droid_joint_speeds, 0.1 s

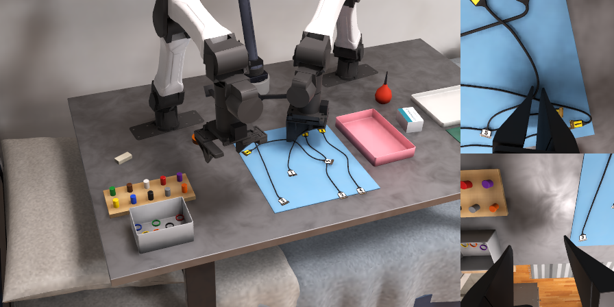R joints 1 21 79 76 90 -1, 400 -296 120, 7 0 -100, -3 100 0, 75. L joints 51 30 91 57 91 100, 283 -44 12, 3 -1 -100, -75 66 -3, 12. Camera 1390 -771 919, -72 36 -59, 45 89 -1

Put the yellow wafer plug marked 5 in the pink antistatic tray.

[0.00, 0.00, 0.00, 0.00, 0.00, 0.00, 0.00, 0.00, -0.01, 0.02, 0.07, -0.02, -0.03, 0.97]
